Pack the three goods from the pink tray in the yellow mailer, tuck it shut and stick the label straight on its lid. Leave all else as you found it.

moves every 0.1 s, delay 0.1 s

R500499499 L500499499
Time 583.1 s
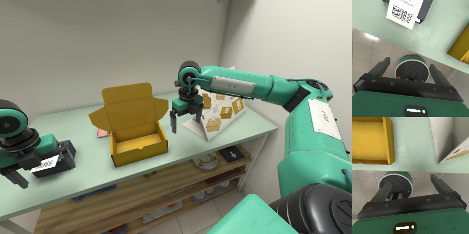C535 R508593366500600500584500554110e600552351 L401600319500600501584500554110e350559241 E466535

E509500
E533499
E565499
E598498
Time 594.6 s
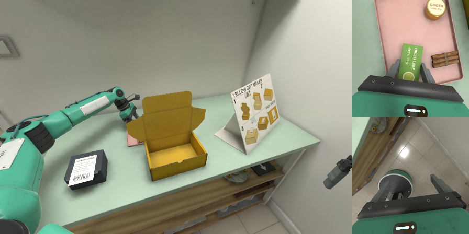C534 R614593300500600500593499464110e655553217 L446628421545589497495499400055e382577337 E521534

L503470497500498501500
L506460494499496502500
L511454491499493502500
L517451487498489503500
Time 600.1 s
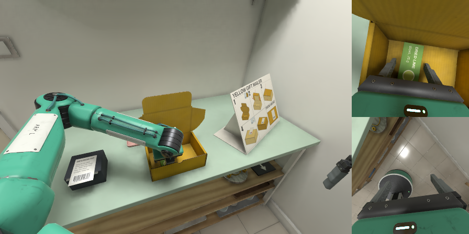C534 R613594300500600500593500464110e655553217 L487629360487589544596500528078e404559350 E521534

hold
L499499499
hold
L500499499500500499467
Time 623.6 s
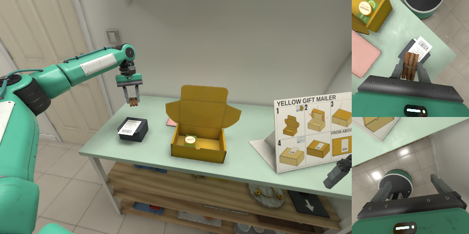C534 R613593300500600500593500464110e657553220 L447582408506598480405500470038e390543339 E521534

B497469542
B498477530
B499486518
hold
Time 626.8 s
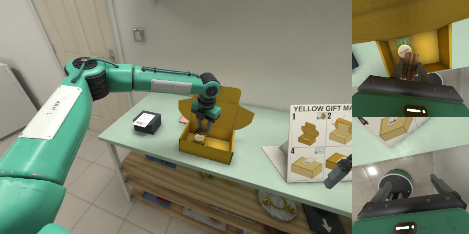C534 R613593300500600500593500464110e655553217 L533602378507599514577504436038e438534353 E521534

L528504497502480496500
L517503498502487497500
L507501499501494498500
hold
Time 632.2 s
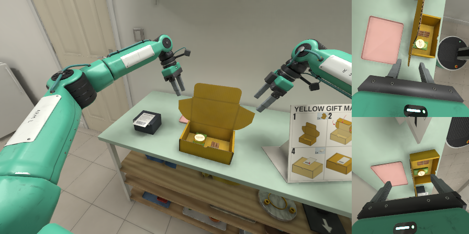C534 R580572381461591515465500407110e621543283 L506572410539591484464500407050e421543352 E521534

R500498498
R500498497
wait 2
R500499499
R499500499500501500460 L500500498500500500480
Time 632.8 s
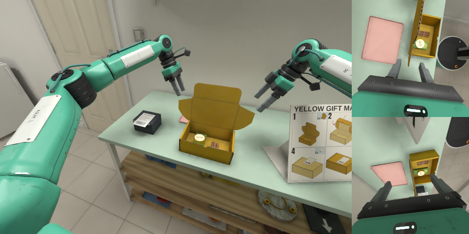C534 R580571381461591515464500407110e622542283 L506572410539591485464500407050e421543352 E521534

R495504498500501500460 L502506498
R491510497500500500460 L503512498
R489515499500500500460 L505516497
R489517500500500500466 L507518496e502508501
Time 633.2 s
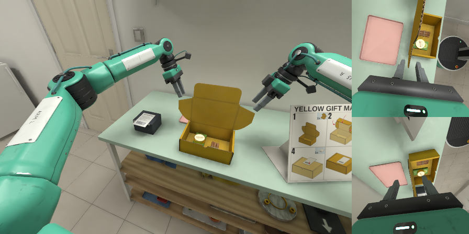C534 R578575381461591515464500407053e622544283 L507576410539591484464500407030e421544353 E521534

R490518501 L508518496e503507501
R491518501 L508517495e505507502
R493515501 L506514496
R495511501 L505511497
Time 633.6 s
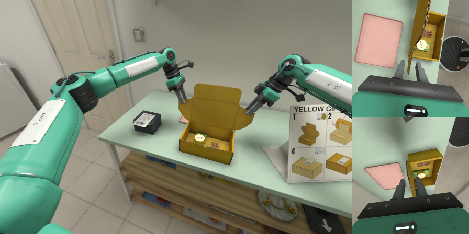C534 R573583382461591515464500407030e621547284 L510584408539591484464500407030e421547353 E521534

R497506500 L503505497
hold
hold
hold
R500499499500500500470 L500499499500500500470
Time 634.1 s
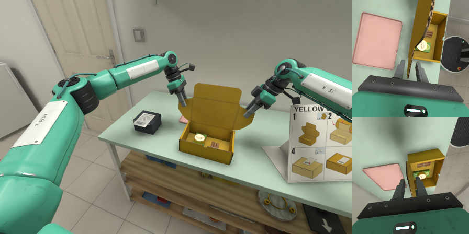C534 R572585382461591515464500407030e621549285 L511586408539591484464500407030e421549353 E521534

hold
hold
hold
hold
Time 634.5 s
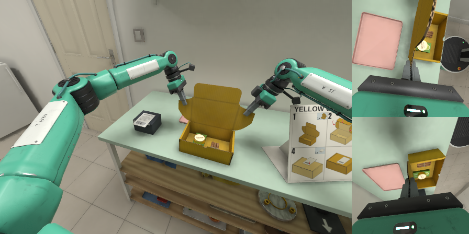C534 R572586383461591515464500407002e621549285 L511586408539591485464500407002e421549353 E521534

R500499498500502500500 L500500498500498500500
R500500498500505500500 L500502497500495500500
R499500497501509500500 L500502496500491500500
R499500496500514501500e507495493 L500502495500486500500
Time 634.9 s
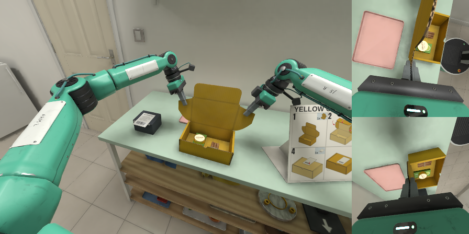C534 R572586382462591517459500409002e622549284 L511586408540591487469500405002e420549353 E521534

R498500495500519501500 L500502494500481500500
R497499495500524500500 L500502493500476500500
R495499494500528500500 L501502491499472500500e484493494
R494499494500530500500 L501502491499470501500e489489495
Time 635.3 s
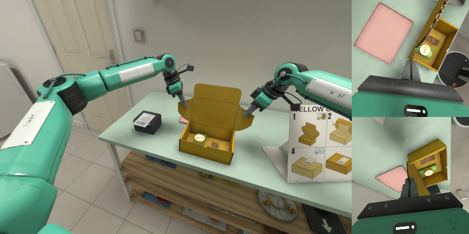C534 R571586380471591530428500430002e627544278 L511586405543590503506500400002e411546351 E521534

R493499494500531500500 L502502491500469501500e493489496
R493499495500531501500 L503502491500469501500e497490497
R492499496499531501500 L504502491499469501500e504488499
R492499498499531500500 L505502492499469501500e509486500
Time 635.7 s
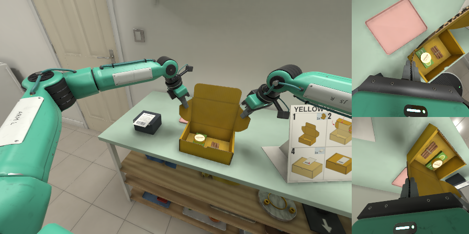C534 R568586379485590540406500465002e627539277 L512586402538590520545501411002e407542349 E521534

R492499498499531500500 L506502493499469501500e513486501
R492499498500530501500 L506503493499469501500e517487502
R492499499500529500500 L506503494500470500500
R492500499502527500500 L505503493501473500500
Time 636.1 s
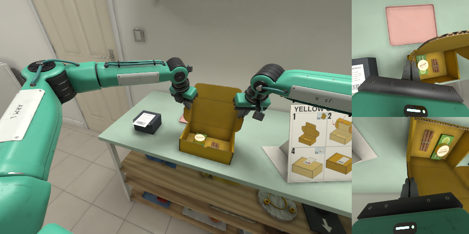C534 R565586378505590543401500511002e621531280 L514586400526590535581500441002e411535349 E521534

R492501497504523500500 L503504492503477498500
R493501494507518499500 L502505491506481497500
R493503491510513498500 L499507489509486496500
R494504489512509497500 L497508488512491495500e496499499
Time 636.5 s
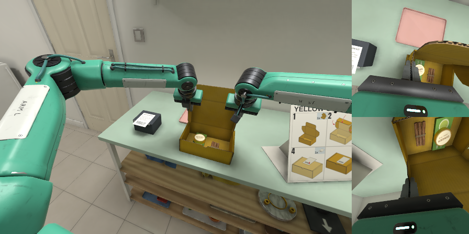C534 R561587376523584549410499544002e614525283 L515587396516584552596499472002e415532349 E521534

R494506487514504496500 L495510487513495494500e493503499
R494507486516501495500 L495511487515498494500e489506499
R495509486516501495500 L494512486516499495500
R495510487516501495500 L494513486516499495500
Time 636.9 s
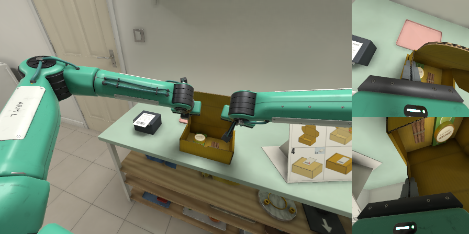C534 R559590371531570564411496546002e614524282 L514590391521570568597495475002e412533348 E521534

R496511487516500494500 L495514487516500494500
R496512488516500494500e494509509 L495515488516500494500
R496512489516500494500e492512511 L495515489516499494500
R497513490516500494500e491516513 L496516490516499494500
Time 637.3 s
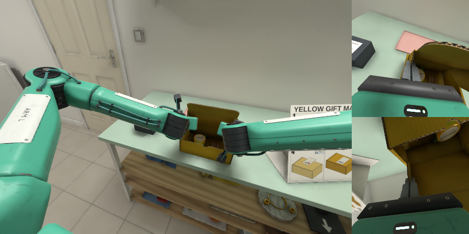C534 R557595367537548580411493545002e613527285 L512596386527547584596493473002e409540349 E521534

R498514491515500495500e490518514 L497515491515499495500
R498512493514500495500 L497514493513499495500
R498510494511500496500 L497512494511500496500
R498508495509500497500e491511509 L498510495508500497500
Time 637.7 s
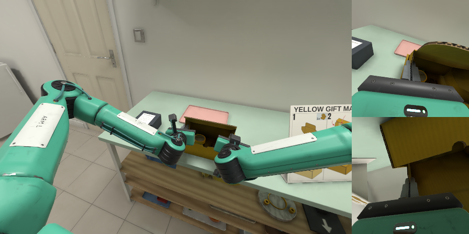C534 R556601364539525589410491543002e609534291 L511602383530524592595491471002e411550352 E521534

R499506497506500498500e489503507 L499507496505499498500
R500503498503500499500e488496505 L499505497502499498500
Re494495502 L499503498500500499500
hold
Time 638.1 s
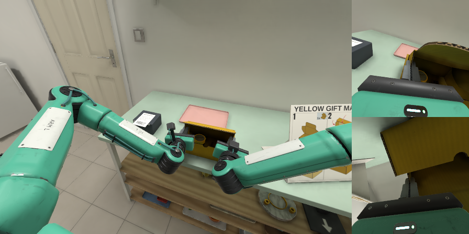C534 R556603363540516590410490542002e604535294 L510603382531515594595490471002e412555352 E521534

hold
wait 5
L500499499500500500500
hold
hold
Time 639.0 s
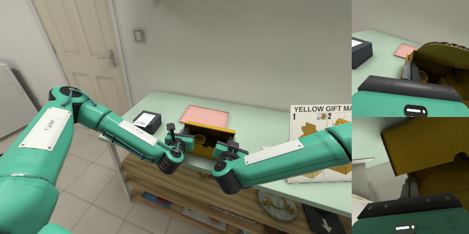C534 R556603363540516590410490542002e603535294 L511604382531515594595490470002e412555352 E521534

hold
L500499499500500500500
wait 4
R500499500500501500528 L500499499500500500528
hold
hold
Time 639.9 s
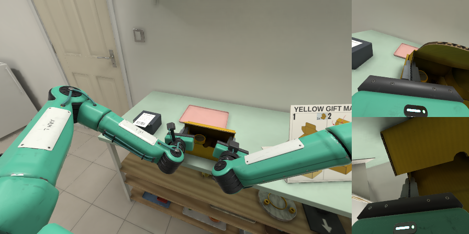C534 R556603363540516590410490542014e603535294 L510603382531516594595491470013e412555352 E521534

hold
hold
hold
R499499494 L499499494
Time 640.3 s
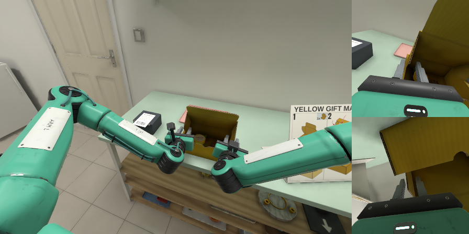C534 R556603363541516590410490543030e603535294 L510603382531516594595490470030e412555352 E521534

R495497486 L495499484
R490494477e496497501 L491497475499500499500e497502500
R486492470500500501500e494496502 L488495469e496500499
R483487473498500504500e497495500 L483495475497502501500e484496494
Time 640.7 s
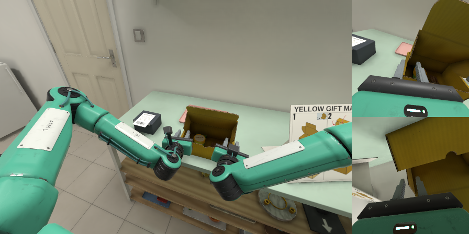C534 R552601354540517590410490542030e602534295 L507603373531517594595489470030e411556352 E521534

R480481483494501509500e502492496 L476498490493504502500e463491486
R476472493490502514500e507488492 L467501504488507503500e440486471
R473466498488504518500e508487491 L458503512484510504500
R471462501486505519500e504488493 L461503518481512505500e424493449
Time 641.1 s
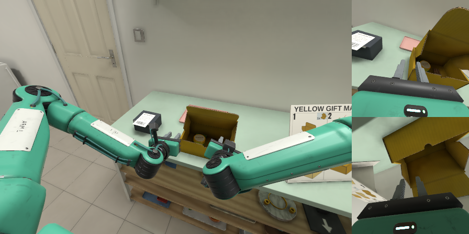C534 R543592350538533586414480546030e603530293 L495603372538530588593489464030e395552345 E521534

R471461503485506520500e500491496 L472502524479513505500e445496456
R474462507484507520500e497493499 L489499530479513504500e474492475
R479466510484508519500 L508495533481512504500e504482500
R482468514485508518500 L519494534482511504500e524470515
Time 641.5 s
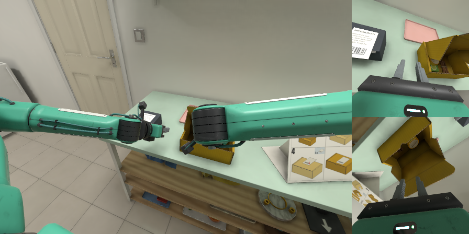C534 R530574353531565569429468563030e603525292 L487604387550560563585482450030e373546330 E521534

R485470519485509517500 L523493534483511504500e531472520
R487472522486509516500 L523493533484510503500e532487522
R489474525486509514500 L526495532484510504500e536505527
R492476528486508513500 L531496532482511504500e544518532
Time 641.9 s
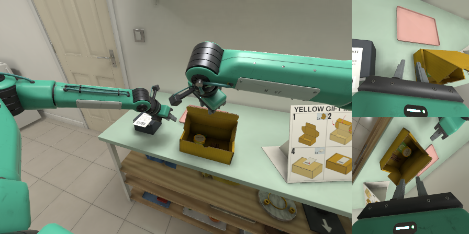C534 R524563361522583551445468577030e598525294 L496601400553574541579474444030e383539336 E521534

R495481524489507511500 L537501528479513504500
R498487516493505507500 L541506523477515505500
R500493508497503504500 L544511514477515505500
L543516506478514504500
